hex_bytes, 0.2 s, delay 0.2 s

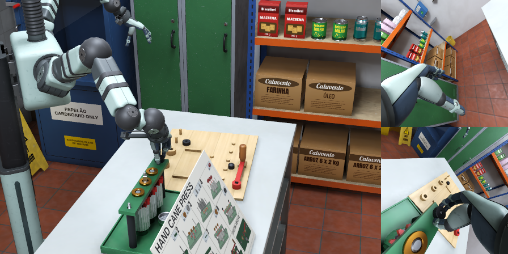R -115 851 1414, 1 100 0, 18 0 98, 26, tips 13 20 105, 20 59 106, 5 58 106, -8 34 55. L -244 766 2237, 0 100 0, -93 0 -36, 81, tips 13 10 103, 18 -89 104, 3 -89 105, -11 -90 102. Base. Camera 1013, -1 47 88, 100 3 0

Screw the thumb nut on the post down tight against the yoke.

7FE8018007FE817C49E968168997B67F97B77DB8007C47DB8018017E48068037FD800800800000800800800800800800800800800800800800800800800
